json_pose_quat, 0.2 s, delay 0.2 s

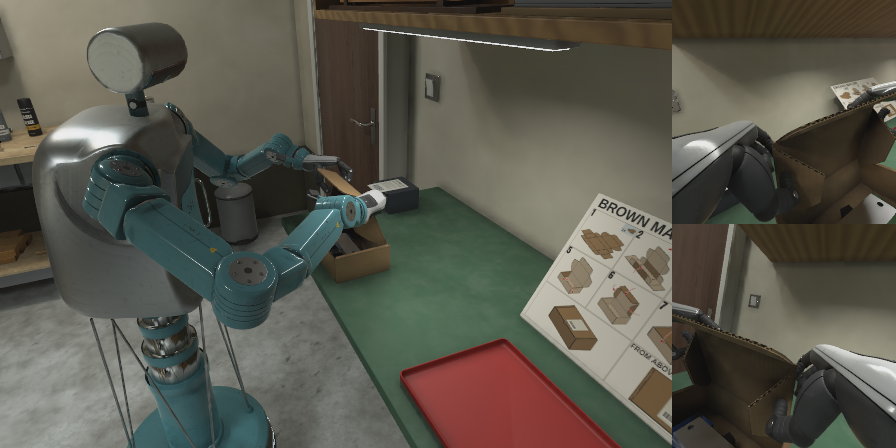R 553 -50 1004, 9 63 -77, 87 33 37, 12, tips 16 29 105, 17 67 106, 7 44 67. L 517 129 1006, 34 -54 -77, -93 -5 -37, 5, tips 17 -34 103, 18 -63 105, 6 -44 69. Base. Camera 341 -1019 1496, 12 88 -46, 99 -16 -5
{"right": {"position": [0.553, -0.050, 1.004], "rotation": [0.132, -0.490, -0.803, -0.311], "gripper": 0.012, "thumb": [0.016, 0.029, 0.105], "index": [0.017, 0.067, 0.106], "middle": [0.007, 0.044, 0.067]}, "left": {"position": [0.517, 0.129, 1.006], "rotation": [0.066, 0.645, -0.685, 0.334], "gripper": 0.005, "thumb": [0.017, -0.034, 0.103], "index": [0.018, -0.063, 0.105], "middle": [0.006, -0.044, 0.069]}, "base": [0.000, 0.000, 0.000]}

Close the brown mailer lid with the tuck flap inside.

{"right": {"position": [0.537, -0.052, 0.985], "rotation": [0.102, -0.475, -0.806, -0.338], "thumb": [0.017, 0.028, 0.106], "index": [0.017, 0.065, 0.106], "middle": [0.007, 0.044, 0.066]}, "left": {"position": [0.501, 0.125, 0.985], "rotation": [0.031, 0.631, -0.691, 0.352], "gripper": 0.006, "thumb": [0.017, -0.033, 0.105], "index": [0.018, -0.062, 0.106], "middle": [0.006, -0.044, 0.064]}}
